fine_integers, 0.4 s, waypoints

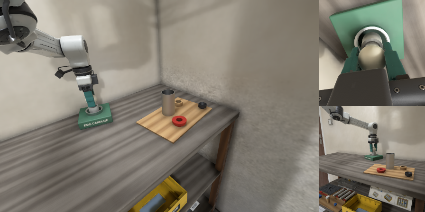R 801 -360 909, 1 0 -100, -62 79 0, 42. Base. Camera 313 96 1202, 31 -82 -49, -94 -33 -5
80056,-35985,90930,-10269,29636,-13,4234,0,0,0

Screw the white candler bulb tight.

80095,-36019,91087,-10007,29762,-23,6320,0,6,3
